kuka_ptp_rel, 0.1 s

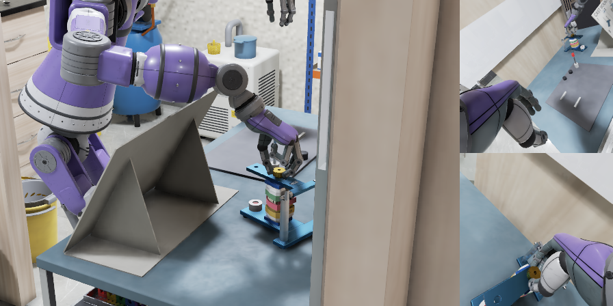R joints 104 79 -92 96 69 -47 31, 522 -430 137, 0 0 -100, 100 -9 0, 18, tips 13 30 124, 24 63 125, 6 63 125, -10 42 56. L joints 82 72 -37 113 96 -79 -7, 447 266 292, 0 0 -100, -71 71 0, 39, tips 15 -20 124, 24 -73 125, 7 -74 126, -10 -41 66. Torso joints 468. Base. Camera 647 -1857 798, -15 90 -40, 99 16 0

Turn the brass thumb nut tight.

R: PTP_REL {A1 0.89, A2 -1.74, A3 -1.36, A4 1.05, A5 -5.01, A6 -5.69, A7 12.06}
R: GRIP(2.9)
L: PTP_REL {A1 -0.22, A2 -0.02, A3 -0.12, A4 -0.05, A5 -0.09, A6 0.16, A7 -0.08}
L: GRIP(38.8)
SET_torso({t1 0.9})
